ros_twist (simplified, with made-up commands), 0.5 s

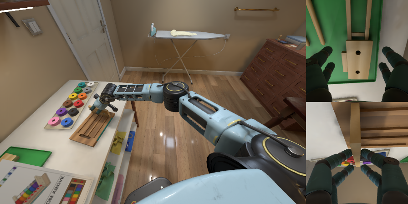R 635 113 870, 44 50 -75, -74 67 1, 14, tips 18 -15 130, 19 14 130, -19 15 130, -19 -14 130. L 465 609 855, 0 0 -100, 58 81 0, 95, tips 19 56 132, 19 -55 132, -19 -55 131, -19 56 132. Base. Camera 127 -30 1363, 61 -28 -74, -41 -91 0

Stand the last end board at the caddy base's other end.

right_twist: {linear: {x: 0.000, y: 0.001, z: 0.104}, angular: {x: 0.00, y: 0.00, z: 0.00}}
right_gripper: {position: 0.032}
right_thumb: {thumb_x: 0.000, thumb_y: -0.008, thumb_z: 0.001}
right_index: {index_x: 0.000, index_y: 0.008, index_z: 0.000}
right_middle: {middle_x: 0.000, middle_y: 0.007, middle_z: 0.000}
right_ring: {ring_x: 0.000, ring_y: -0.007, ring_z: 0.002}
left_twist: {linear: {x: 0.000, y: 0.001, z: 0.001}, angular: {x: 0.00, y: 0.00, z: 0.00}}
left_gripper: {position: 0.095}
left_thumb: {thumb_x: 0.000, thumb_y: 0.000, thumb_z: 0.000}
left_index: {index_x: 0.000, index_y: 0.000, index_z: 0.000}
left_middle: {middle_x: 0.000, middle_y: 0.000, middle_z: 0.000}
left_ring: {ring_x: 0.000, ring_y: 0.000, ring_z: 0.000}
cmd_vel: {linear: {x: 0.000, y: 0.000}, angular: {z: 0.000}}
